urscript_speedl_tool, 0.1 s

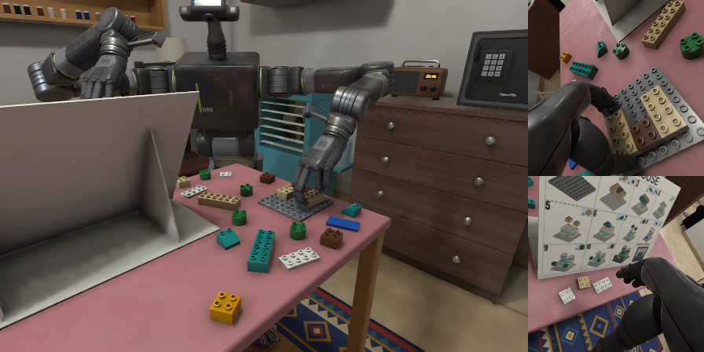R -341 126 707, 0 100 0, -3 0 -100, 96, tips 15 -12 123, 21 106 124, 4 106 125, -13 107 122, -28 104 102. L 109 287 625, -1 100 0, 70 0 71, 57, tips 15 -8 124, 23 -81 125, 6 -81 125, -10 -43 55, -22 -42 51. Base. Camera 317, 0 36 93, 100 0 0

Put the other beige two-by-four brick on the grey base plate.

speedl(in_tool([-0.003, -0.003, -0.001, 0.00, 0.00, 0.00]), a=5) # right
rq_move(0) # right
set_thumb([0.000, 0.000, 0.000]) # right
set_index([0.000, 0.000, 0.000]) # right
set_middle([0.000, 0.000, 0.000]) # right
set_ring([0.000, 0.000, 0.000]) # right
set_little([0.000, 0.000, 0.000]) # right
speedl(in_tool([0.005, 0.003, 0.045, 0.00, 0.00, 0.00]), a=5) # left
rq_move(141) # left
set_thumb([0.000, 0.000, 0.000]) # left
set_index([0.000, 0.000, 0.000]) # left
set_middle([0.000, 0.000, 0.000]) # left
set_ring([0.000, 0.000, 0.000]) # left
set_little([0.000, 0.000, 0.000]) # left
set_base([0.000, 0.000, 0.00])
